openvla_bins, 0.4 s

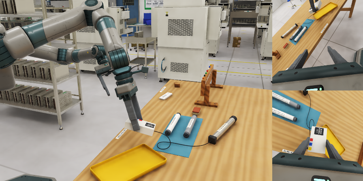R 8 129 954, 28 95 12, -19 18 -97, 70. L -102 -4 1321, 42 85 -33, -91 37 -20, 90. Camera 569, -2 -94 -34

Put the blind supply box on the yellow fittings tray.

124 150 109 131 186 129 119 128 128 128 128 128 128 178
